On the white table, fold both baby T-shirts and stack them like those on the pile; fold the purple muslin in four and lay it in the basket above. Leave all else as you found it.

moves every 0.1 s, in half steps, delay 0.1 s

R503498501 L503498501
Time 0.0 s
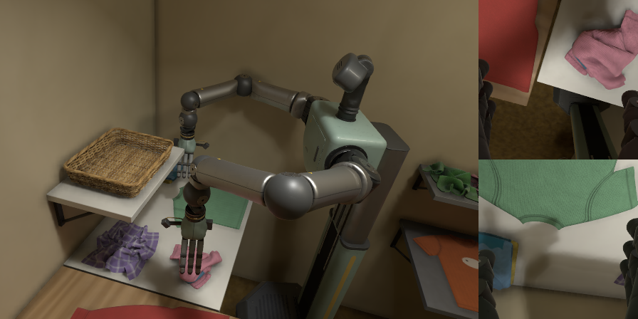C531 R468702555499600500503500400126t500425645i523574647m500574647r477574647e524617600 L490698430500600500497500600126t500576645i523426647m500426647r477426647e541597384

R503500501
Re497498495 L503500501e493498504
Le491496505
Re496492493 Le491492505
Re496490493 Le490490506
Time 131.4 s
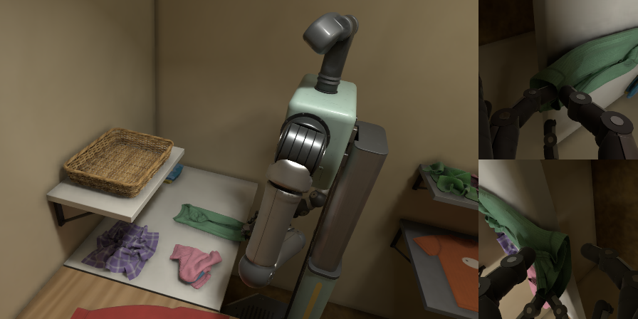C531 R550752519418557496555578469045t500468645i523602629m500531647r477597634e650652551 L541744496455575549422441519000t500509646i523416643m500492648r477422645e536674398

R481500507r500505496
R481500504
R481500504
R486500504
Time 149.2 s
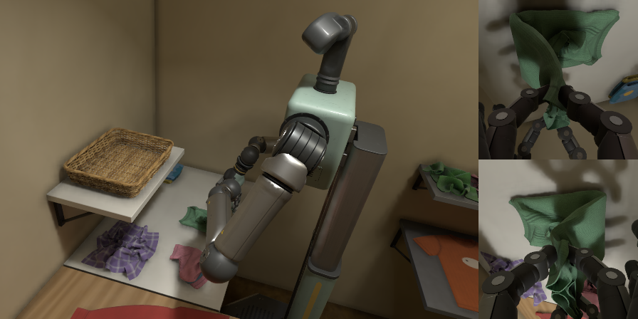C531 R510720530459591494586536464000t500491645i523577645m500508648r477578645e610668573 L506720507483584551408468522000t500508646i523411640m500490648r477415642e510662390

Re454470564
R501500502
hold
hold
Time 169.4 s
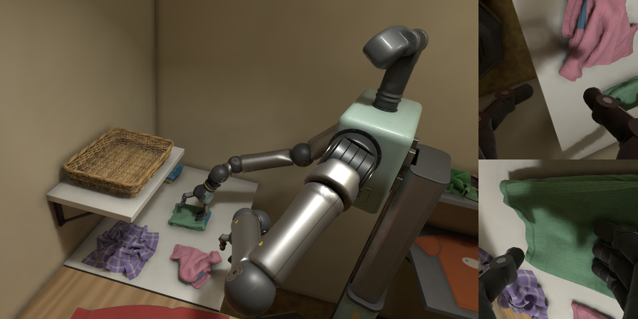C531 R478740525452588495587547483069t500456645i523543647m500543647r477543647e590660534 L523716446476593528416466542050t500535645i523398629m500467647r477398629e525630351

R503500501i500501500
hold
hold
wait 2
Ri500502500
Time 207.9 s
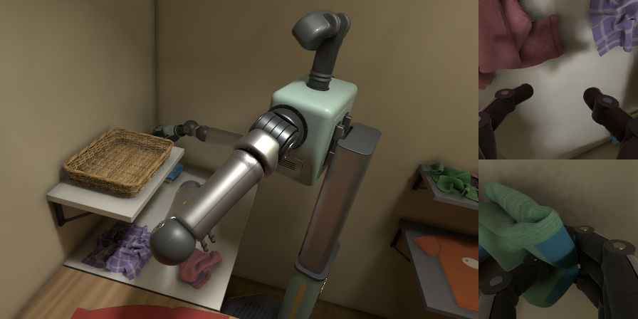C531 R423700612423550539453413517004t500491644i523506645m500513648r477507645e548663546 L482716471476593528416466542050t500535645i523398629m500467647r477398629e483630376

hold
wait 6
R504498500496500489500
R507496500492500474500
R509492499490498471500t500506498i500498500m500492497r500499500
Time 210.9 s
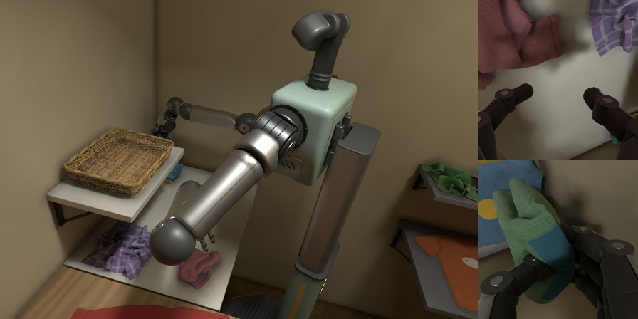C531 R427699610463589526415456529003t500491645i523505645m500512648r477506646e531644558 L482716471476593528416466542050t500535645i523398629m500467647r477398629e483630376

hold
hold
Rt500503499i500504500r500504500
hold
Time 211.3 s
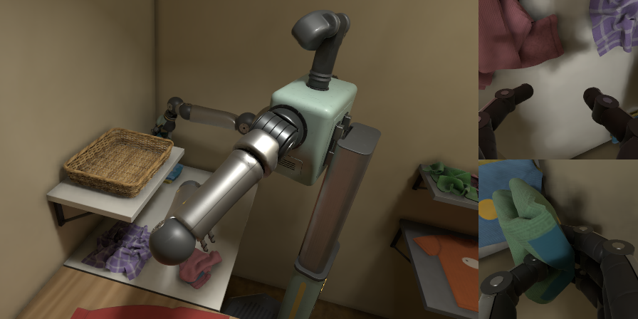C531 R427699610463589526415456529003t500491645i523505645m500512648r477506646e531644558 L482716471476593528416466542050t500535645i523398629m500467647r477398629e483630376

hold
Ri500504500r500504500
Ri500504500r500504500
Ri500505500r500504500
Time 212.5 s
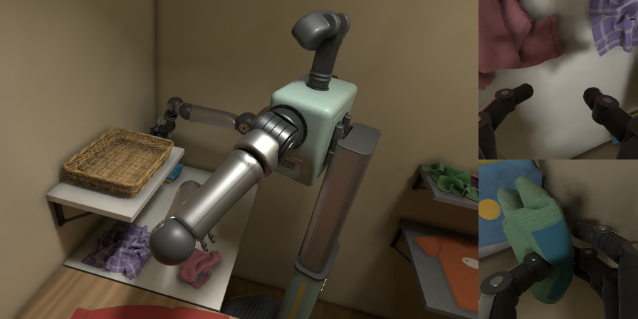C531 R427699610463589526415456529004t500490645i523523646m500512648r477523647e531644558 L482716471476593528416466542050t500535645i523398629m500467647r477398629e483630376

hold
hold
hold
hold
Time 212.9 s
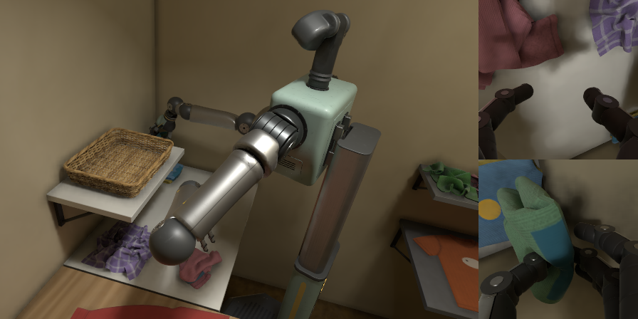C531 R427699610463589526415456529004t500490645i523524647m500512648r477524647e531644558 L482716471476593528416466542050t500535645i523398629m500467647r477398629e483630376

hold
hold
hold
B498500500
B489500500
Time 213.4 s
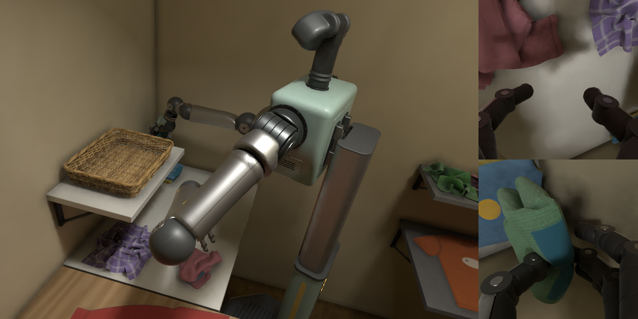C531 R427699610463589526415456529004t500490645i523524647m500512648r477524647e531644558 L482716471476593528416466542050t500535645i523398629m500467647r477398629e483630376

B475500499
B460500499
B449500499
B442500500
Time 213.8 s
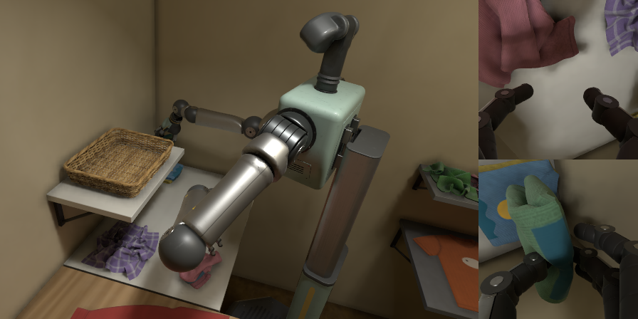C531 R437700604463589525415457529004t500490645i523524647m500512648r477524647e540645553 L492716465476593528416466542050t500535645i523398629m500467647r477398629e491630371

B440500499
B442500499
B450500499
B459500500
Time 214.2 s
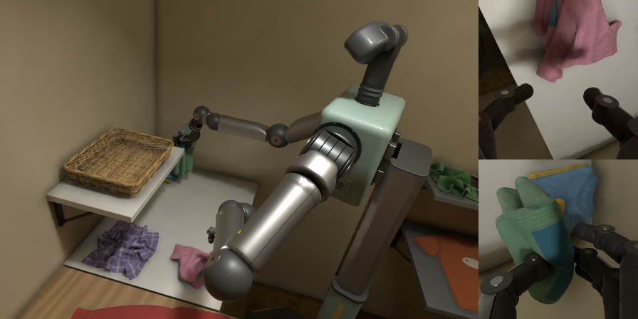C531 R460699591462589526415456529004t500490645i523524647m500512648r477524647e561644540 L515716451476593528416465542050t500535645i523398629m500467647r477398629e513630358

B471500500
B486500500
hold
hold
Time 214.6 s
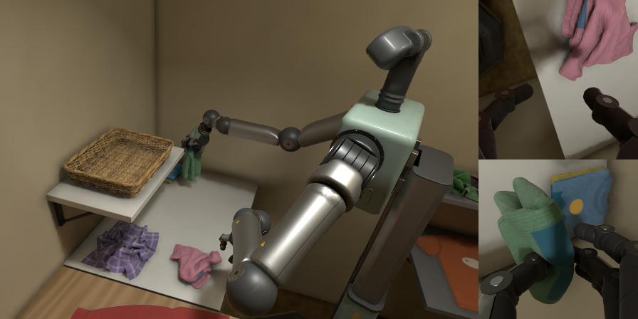C531 R469699585462589526415456529004t500490645i523524647m500512648r477524647e572643534 L524716446476593528416465542050t500535645i523398629m500467647r477398629e524630351

hold
hold
hold
hold
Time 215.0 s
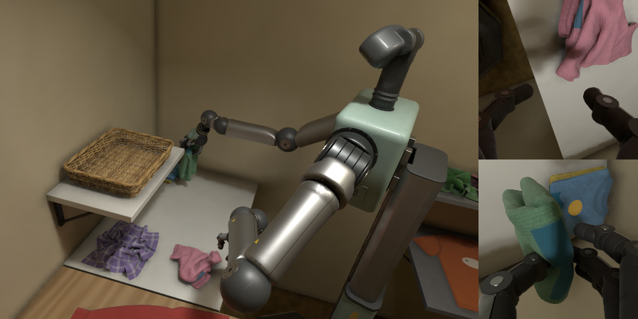C531 R467700586463589526415456529004t500490645i523524647m500512648r477524647e572644534 L522716447476593528416466543050t500535645i523398629m500467647r477398629e524630351

hold
hold
hold
hold
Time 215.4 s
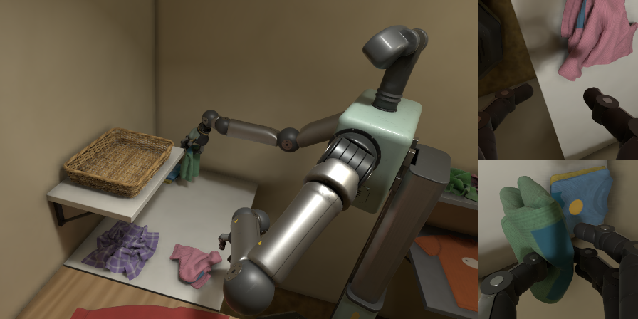C531 R468700586463589526415456529004t500490645i523524647m500512648r477524647e572644533 L523716446476593528416466543050t500535645i523398629m500467647r477398629e524630351

L504498500
R506496499
hold
hold
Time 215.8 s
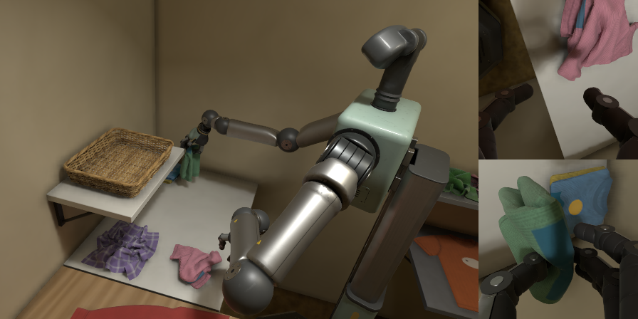C531 R468699586463589526415456529004t500490645i523524647m500512648r477524647e572644533 L523716446476593528416465542050t500535645i523398629m500467647r477398629e524630351

hold
hold
hold
hold
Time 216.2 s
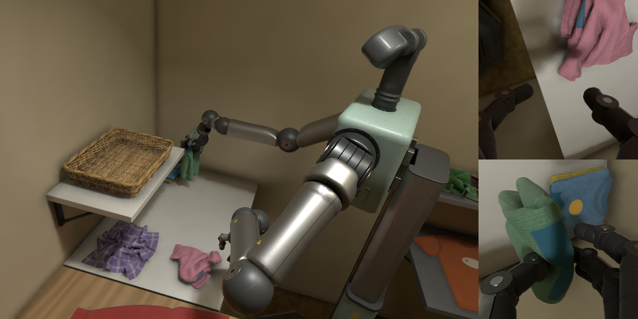C531 R468700586463589526415456529004t500490645i523524647m500512648r477524647e572644533 L523716446476593528416466543050t500535645i523398629m500467647r477398629e524630351

hold
hold
hold
hold
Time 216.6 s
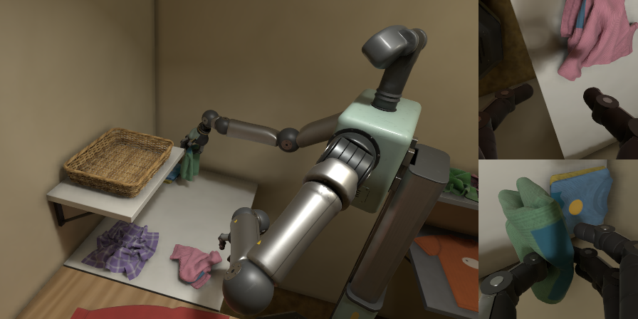C531 R468699586463589526415456529004t500490645i523524647m500512648r477524647e572644533 L523716446476593528416466543050t500535645i523398629m500467647r477398629e524630351

hold
hold
hold
hold
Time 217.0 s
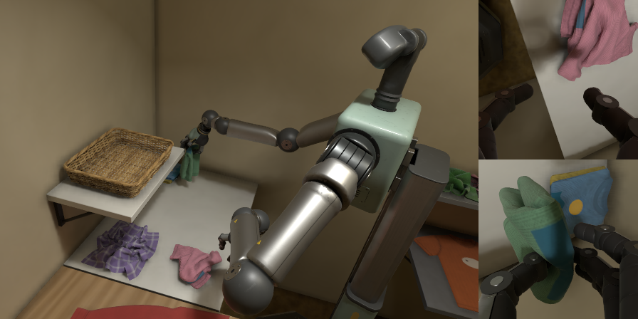C531 R468700586463589526415456529004t500490645i523524647m500512648r477524647e572644533 L523716446476593528416466543050t500535645i523398629m500467647r477398629e524630351

hold
hold
hold
hold
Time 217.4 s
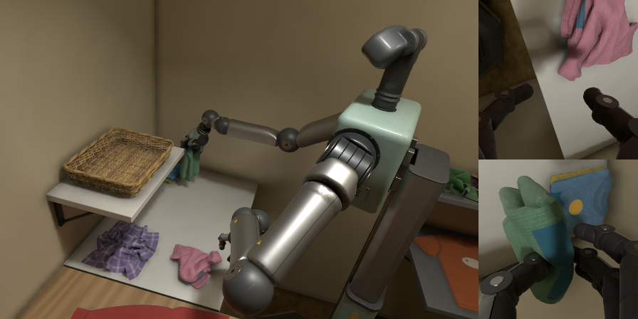C531 R468700586463589526415456529004t500490645i523524647m500512648r477524647e572644533 L523716446476593528416466543050t500535645i523398629m500467647r477398629e524630351

hold
hold
hold
hold
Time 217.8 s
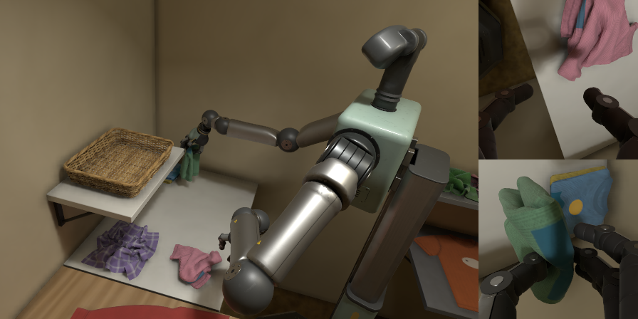C531 R468700586463589526415456529004t500490645i523524647m500512648r477524647e572644533 L523716446476593528416466543050t500535645i523398629m500467647r477398629e524630351

hold
R526502497500498500500
R546506492500496500500
R557510490499494498500
R556506493499494498500
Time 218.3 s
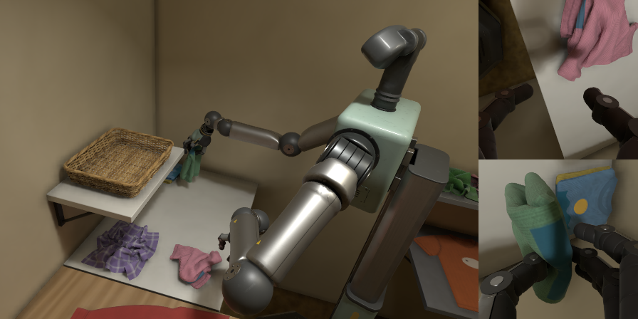C531 R473701585463589525414456528004t500490645i523524647m500512648r477524647e577650532 L523716446476593528416466543050t500535645i523398629m500467647r477398629e524630351

R555508491499494498500
R554510490499494498500
R552510491500494500500
R551510489500494500500
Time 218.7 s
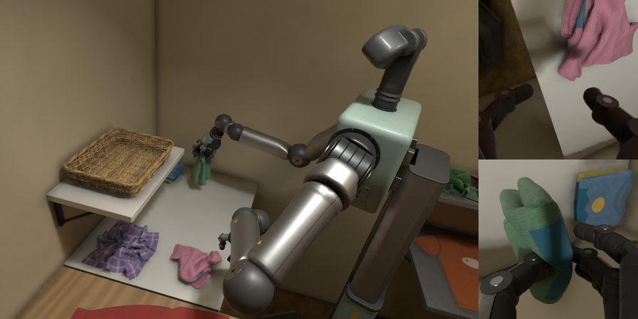C531 R484703583463590523413458524004t500490645i523524647m500512648r477524647e587660530 L523716446476593528416466543050t500535645i523398629m500467647r477398629e524630351

R537508472499496498500
R519506457498500497500
R508508447
R507508445500500496500
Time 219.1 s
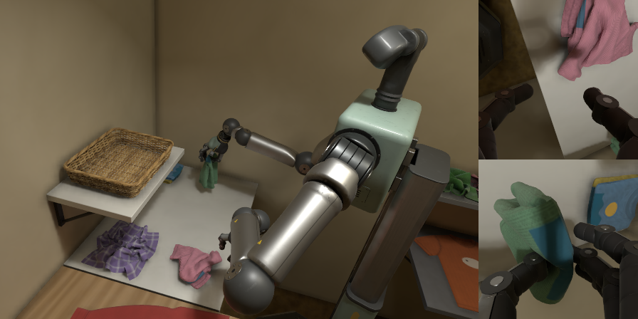C531 R492705577463590522412458522003t500490645i523524647m500512648r477524647e594666527 L523716446476593528416466543050t500535645i523398629m500467647r477398629e524630351

R508508447500500496500
R509508448498500497500
R512508449498500497500
R511506447498500497500
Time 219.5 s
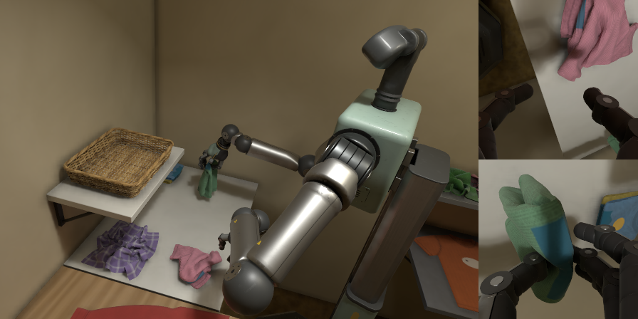C531 R493707565465591521411461522003t500490645i523524647m500512648r477524647e597668524 L523716446476593528416466543050t500535645i523398629m500467647r477398629e524630351

R509506448498500497500
R507508445498500497500
R502508443500500496500
R498508441500500496500
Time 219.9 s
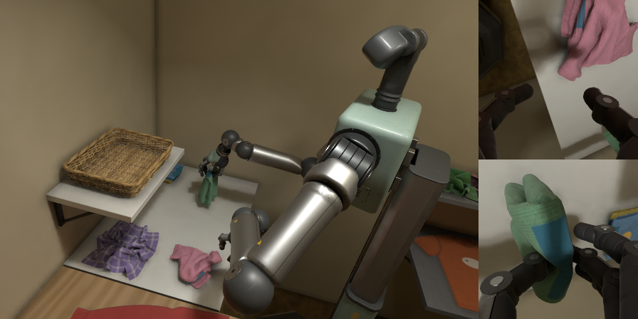C531 R494709553468593520410464522003t500490645i523524647m500512648r477524647e600669523 L523716446476593528416466543050t500535645i523398629m500467647r477398629e524630351

R495508443498500497500
R496510442497500495500
R495510440
R498510445500500496500
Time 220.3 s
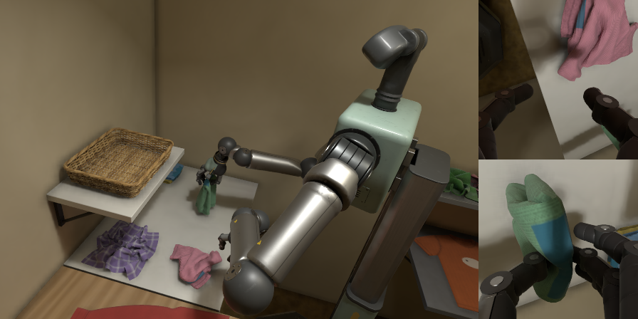C531 R493711540471594520408467523003t500490645i523524647m500512648r477524647e598669521 L523716446476593528416466543050t500535645i523398629m500467647r477398629e524630351

R514520460
R529530479498500497500
R538536490
R539534491
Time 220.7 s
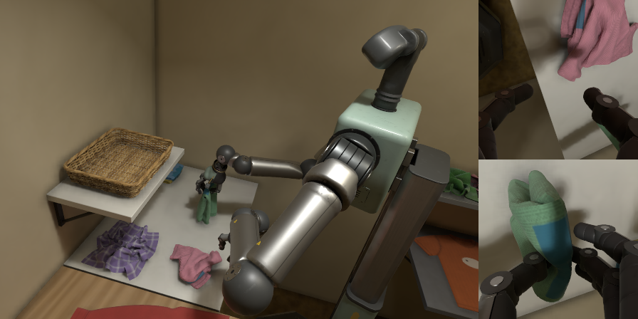C531 R495716532474595519407470523003t500490645i523524647m500512648r477524647e599669519 L523716446476593528416466543050t500535645i523398629m500467647r477398629e524630351

R542532489
R541528490501498502500
R541526490502498503500
R542524492500500504500
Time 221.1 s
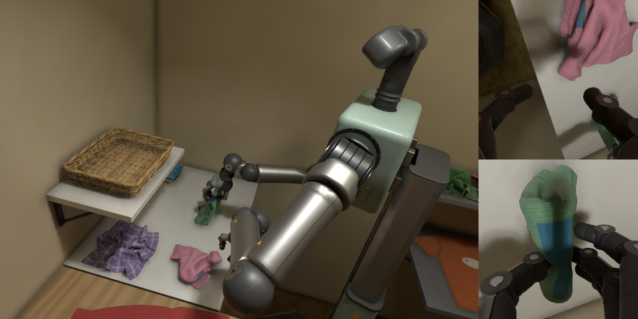C531 R503724529474595519407470523003t500490645i523524647m500512648r477524647e607673518 L523716446476593528416466543050t500535645i523398629m500467647r477398629e524630351

R543526491
R543526491501500502500
R542526489502500503500
R539522491500500504500
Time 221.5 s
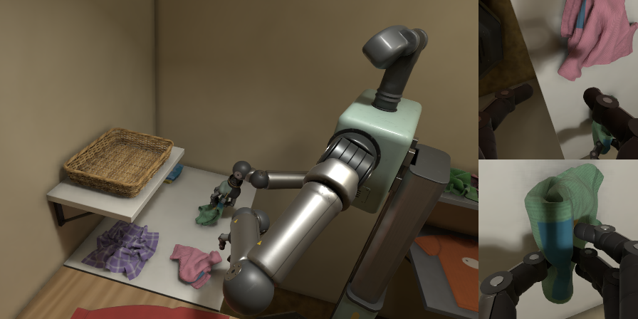C531 R512729528472594520408468523003t500490645i523524647m500512648r477524647e617676517 L523716446476593528416466543050t500535645i523398629m500467647r477398629e524630351

R526514497
hold
R503500501
hold
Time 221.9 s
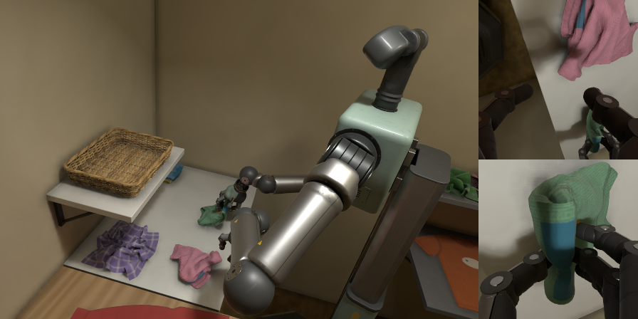C531 R517733526470593520409466522003t500490645i523524647m500512648r477524647e623678516 L523716446476593528416465543050t500535645i523398629m500467647r477398629e524630351

hold
hold
hold
hold
hold
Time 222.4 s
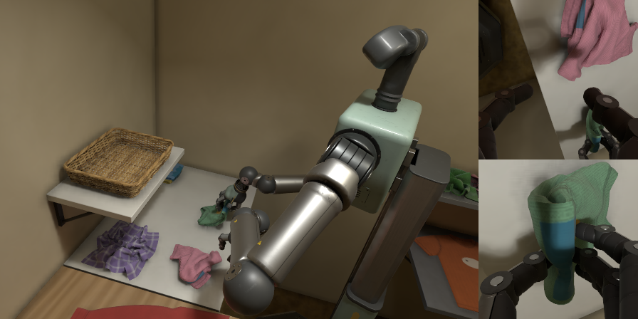C531 R517733526470593520409466522003t500490645i523524647m500512648r477524647e623678516 L523716446476593528416466543050t500535645i523398629m500467647r477398629e524630351

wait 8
R516506495501500506500e519504489
R532516491504500511500e546508483
R541520490504500514500e558508485
R539518491504500514500e557506488
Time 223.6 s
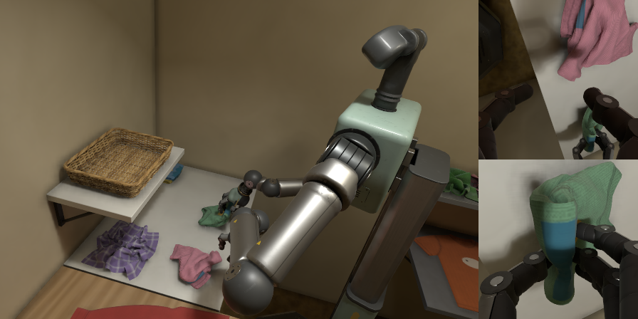C531 R521735525465591521411461522003t500490645i523524647m500512648r477524647e628679515 L523716446476593528416466543050t500535645i523398629m500467647r477398629e524630351

R539518491504500514500e556502486
R536518491504500514500
R537520492504500514500
R537520492505500516500
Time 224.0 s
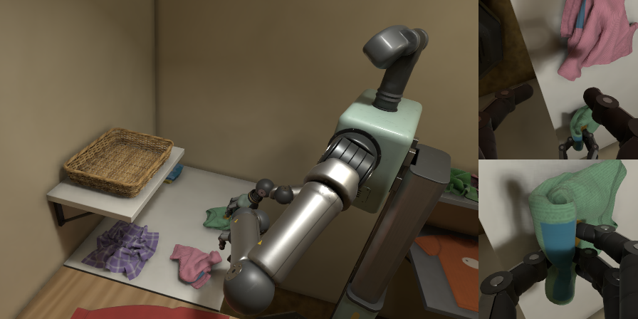C531 R528739523456587523415451521003t500490645i523524647m500512648r477524647e640679512 L523716446476593528416465542050t500535645i523398629m500467647r477398629e524630351

R537518492505500520500
R534516492507500524500
R534514492506500527500
R533514493506500527500
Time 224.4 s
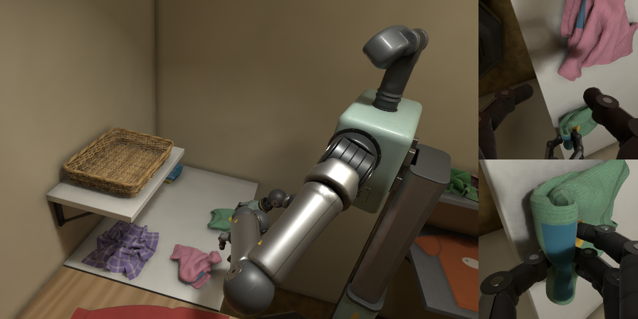C531 R535743522443578527424438519003t500490645i523524647m500512648r477524647e653678510 L523716446476593528416466543050t500535645i523398629m500467647r477398629e524630351

R531514494506500527500
R531514494506500527500
R533516493506500527500
R531514494507500524500
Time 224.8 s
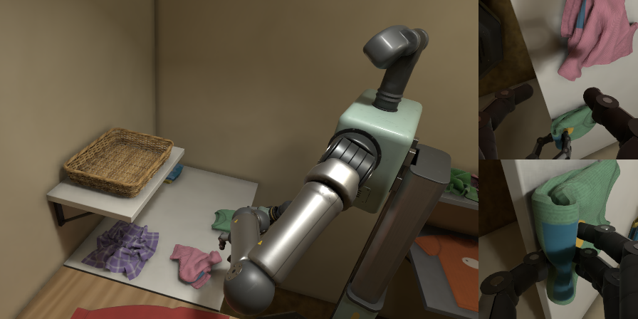C531 R541746520430564530437424516003t500490645i523524647m500512648r477524647e663676510 L523716446476593528416466543050t500535645i523398629m500467647r477398629e524630351

R520508495505500516500
hold
hold
hold
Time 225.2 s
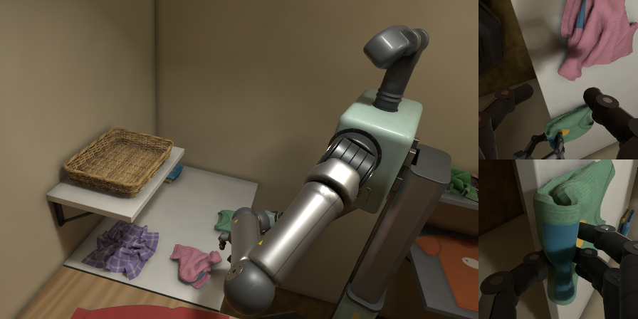C531 R544748519424556532445418514003t500490645i523524647m500512648r477524647e667674509 L523716446476593528416466543050t500535645i523398629m500467647r477398629e524630351

hold
hold
hold
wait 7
R504504500501500506500
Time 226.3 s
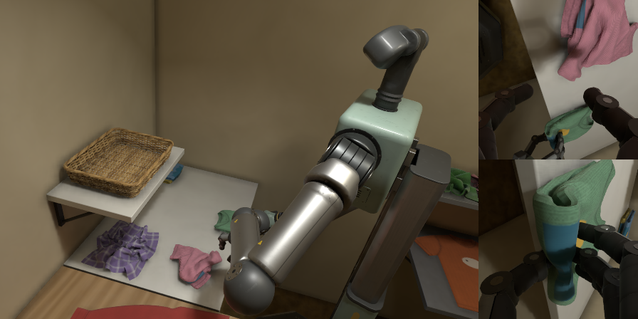C531 R544748519424557532445418514003t500490645i523524647m500512648r477524647e667674509 L523716446476593528416466543050t500535645i523398629m500467647r477398629e524630351

R509510499503500512500
R511514498503500517500
R509512499504498514500
R507506500502498508500
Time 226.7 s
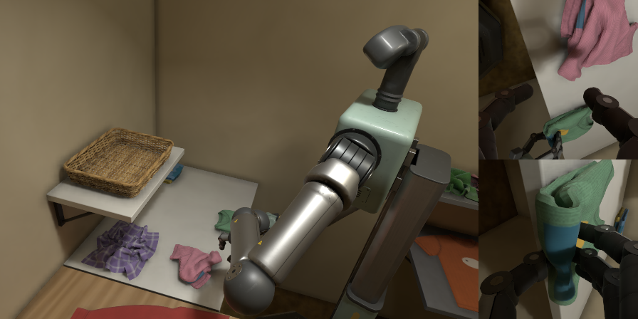C531 R545749519420550533451414512003t500490645i523524647m500512648r477524647e667674509 L523716446476593528416466543050t500535645i523398629m500467647r477398629e524630351

hold
hold
hold
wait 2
R503502501
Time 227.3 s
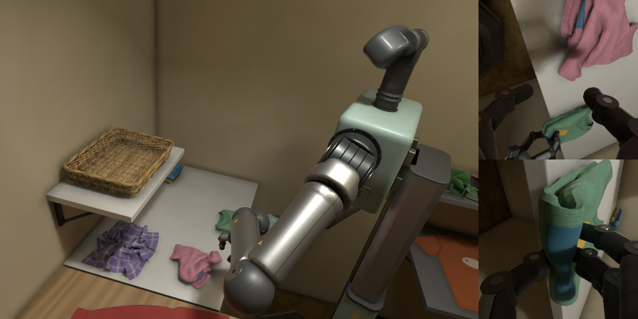C531 R545750519418547532454412511004t500490645i523524647m500512648r477524647e667674509 L523716446476593528416466543050t500535645i523398629m500467647r477398629e524630351

hold
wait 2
Rt500497499i500494500m500500498r500493500
Rt500488500m500507499
Rt500483500i500498500m500511499r500498500
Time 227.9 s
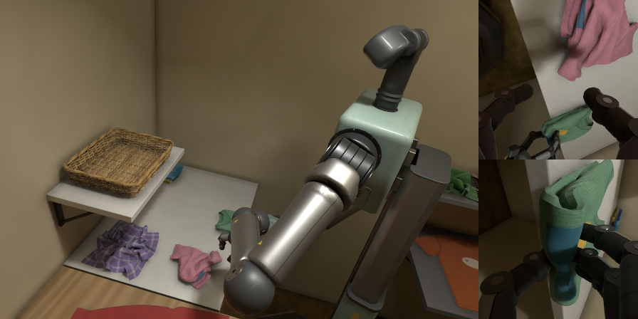C531 R545751519418547533454412511005t500490645i523523647m500512647r477523647e667675509 L523716446476593528416466543050t500535645i523398629m500467647r477398629e524630351

Rt500481499i500504500m500515499r500505500
Rt500487500i500509500m500513500r500509500
Rt500490500i500511500m500511500r500511500
Rt500491501i500512500m500509501r500511500
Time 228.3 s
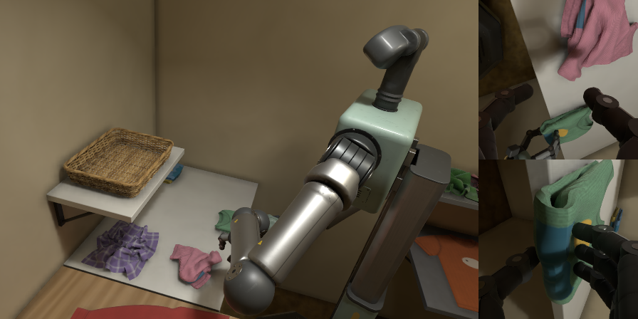C531 R545751519418547532454412511036t500472645i523524647m500526646r477524647e667675509 L523716446476593528416466543050t500535645i523398629m500467647r477398629e524630351

Rt500492500m500507500r500509500
hold
hold
hold
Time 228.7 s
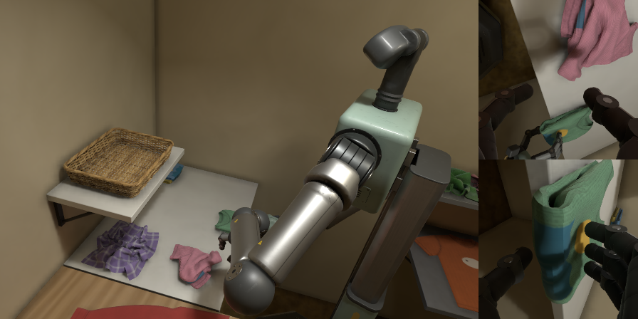C531 R545751519418547532454412511054t500464645i523535647m500535647r477535647e667675509 L523716446476593528416466543050t500535645i523398629m500467647r477398629e524630351

hold
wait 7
R512496497
R524492493
R533492493499502498500
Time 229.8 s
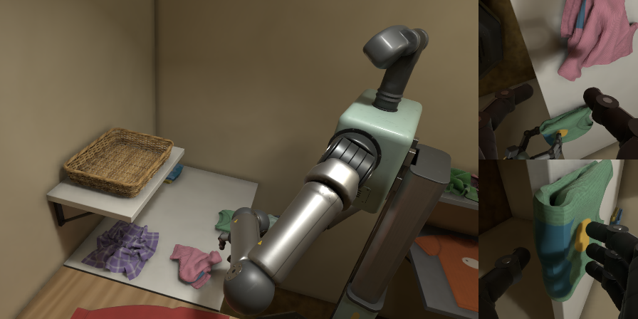C531 R547750519418547532454412511056t500462645i523535647m500536646r477536647e667674509 L523716446476593528416466543050t500535645i523398629m500467647r477398629e524630351

R534492492
R533492493499500498500
R534492492499500498500
R525494495
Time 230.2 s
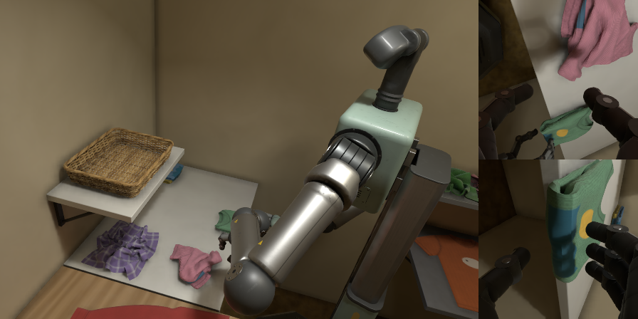C531 R554749517419549533452413512056t500462645i523535647m500536646r477536647e673672509 L523716446476593528416466543050t500535645i523398629m500467647r477398629e524630351

hold
R503498501500500500500
hold
hold
R504500500508494498500
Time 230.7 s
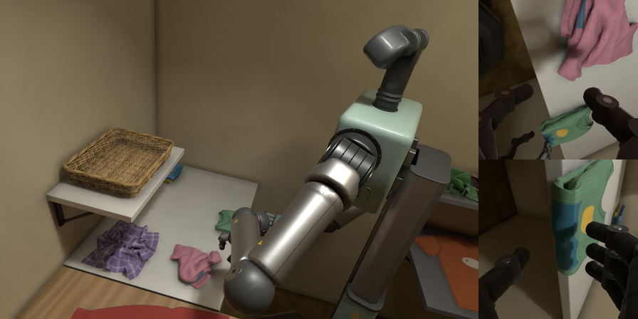C531 R556748516419549533452413512056t500462645i523535647m500536646r477536647e676671508 L523716446476593528416466543050t500535645i523398629m500467647r477398629e524630351

R506500499519486493500
R509498499526482489500
R509496499528482488500
R509498499529482490500
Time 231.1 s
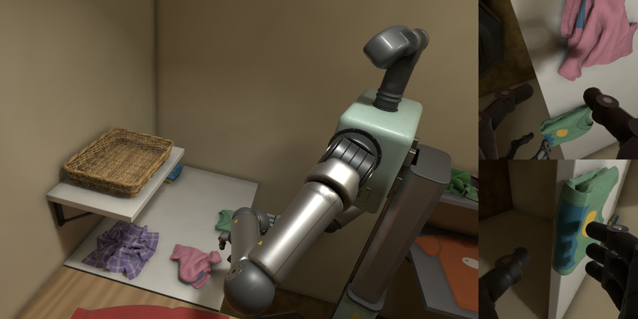C531 R557748516419549532447416495056t500462645i523535647m500536646r477536647e676671511 L523716446476593528416466543050t500535645i523398629m500467647r477398629e524630351

R508498498529482490500
R509498499527482491500
R511498498526480489500
R509498499526482489500
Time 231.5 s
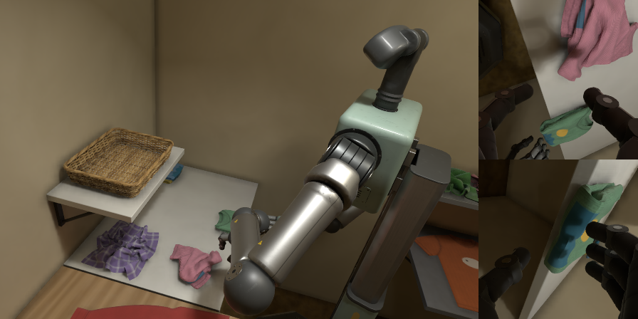C531 R558748516418549531443424470056t500462645i523535647m500536646r477536647e676670514 L523716446476593528416466543050t500535645i523398629m500467647r477398629e524630351

R508496498527482491500
R509496499529480490500
R509498499529480490500e498498524
R507498500527482491500e495500524
